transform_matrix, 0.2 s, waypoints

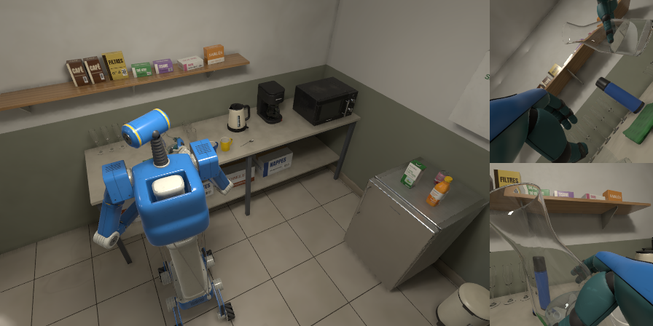R 572 -114 236, 65 52 -55, 75 -54 37, 95, tips 15 -9 123, 20 104 125, 2 97 127. L 452 136 128, 85 11 -52, -53 10 -84, 35, tips 15 -22 124, 21 -71 125, 4 -72 126. Base. Camera -1048 28 1433, 69 -30 -66, -39 -92 1
right matrix: 0.109 0.754 0.648 0.572 0.657 -0.544 0.522 -0.114 0.746 0.369 -0.554 0.236; gripper: 0.095; thumb: 0.015 -0.009 0.123; index: 0.020 0.104 0.125; middle: 0.002 0.097 0.127
left matrix: 0.037 -0.526 0.849 0.452 -0.989 0.101 0.106 0.136 -0.141 -0.844 -0.517 0.128; gripper: 0.035; thumb: 0.015 -0.022 0.124; index: 0.021 -0.071 0.125; middle: 0.004 -0.072 0.126
base: 0.000 0.000 0.000

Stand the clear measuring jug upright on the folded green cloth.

right matrix: 0.109 0.753 0.649 0.571 0.659 -0.543 0.520 -0.114 0.744 0.371 -0.555 0.239; gripper: 0.080; thumb: 0.015 0.011 0.125; index: 0.020 0.083 0.129; middle: 0.004 0.079 0.126
left matrix: 0.069 -0.515 0.854 0.469 -0.977 0.138 0.163 0.151 -0.202 -0.846 -0.494 0.120; thumb: 0.015 -0.021 0.124; index: 0.021 -0.072 0.125
